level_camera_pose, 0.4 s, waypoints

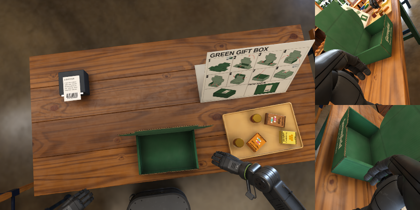R 261 948 -96, -3 100 4, -92 -4 39, 52, tips 13 7 105, 18 71 106, 3 71 105, -10 72 102, -23 74 92. L -286 909 -238, 14 98 11, -78 18 -60, 52, tips 12 -7 105, 18 -72 105, 4 -72 105, -11 -72 102, -23 -74 92. Base. Camera 1851, 0 99 16, 100 0 0
R565737226497600504408496539052t500500500i500500500m500500500r500500500l500500500 L428727190514598511422518440052t500500500i500500500m500500500r500500500l500500500 B500500500

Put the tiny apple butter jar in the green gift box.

R575736220500600500421500561060t500496500i500504500m500504500r500504500l500504499 L428727191514598511422518440052l500501500
